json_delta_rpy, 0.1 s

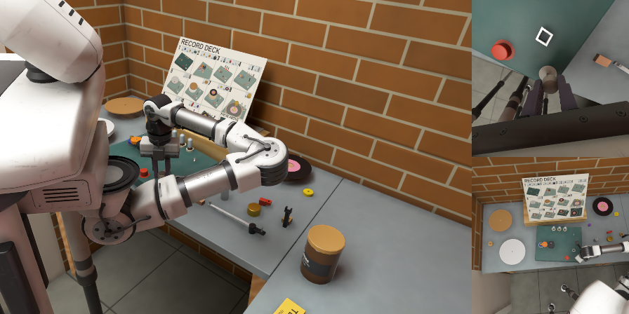R 353 298 100, 1 0 -100, 99 -16 1, 24. Base. Camera 340 -595 719, 23 82 -52, 97 -22 8

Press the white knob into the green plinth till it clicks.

{"arm": {"position": {"x": -0.7, "y": 0.1, "z": -0.7}, "grip": 0.00}}
